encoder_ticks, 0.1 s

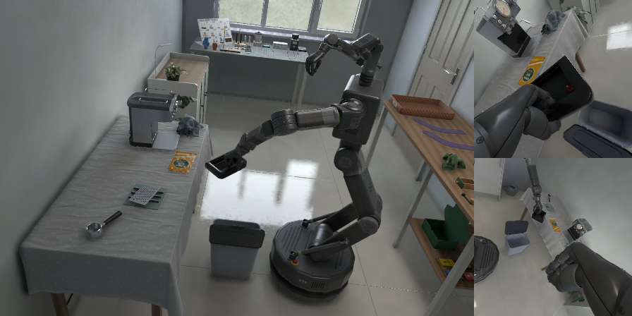R joints 65 98 -39 112 125 -82 -34, 304 -391 1213, 1 0 -100, 58 82 0, 0, tips 13 42 123, 21 50 125, 3 51 126, -12 51 122, -28 53 110. L joints 92 47 -135 89 61 -21 49, 499 280 838, -11 4 -99, -94 33 11, 13, tips 14 -31 124, 23 -60 124, 6 -58 124, -10 -43 56, -22 -42 51. Torso joints 376. Base. Camera -28 1769 1887, 28 -80 -53, -92 -38 10
2784,3169,1609,3319,3473,1115,1657,0,13,42,123,21,50,125,3,51,126,-12,51,122,-28,53,110,3093,2578,516,3060,2742,1812,2600,13,14,-31,124,23,-60,124,6,-58,124,-10,-43,56,-22,-42,51,376,0,0,2048

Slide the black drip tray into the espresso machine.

2784,3167,1610,3320,3472,1114,1660,0,14,45,122,21,48,125,4,49,126,-12,51,122,-28,53,110,3093,2579,516,3059,2743,1814,2599,0,17,-52,117,21,-49,121,5,-54,123,-10,-44,55,-21,-41,52,376,24,-55,2083
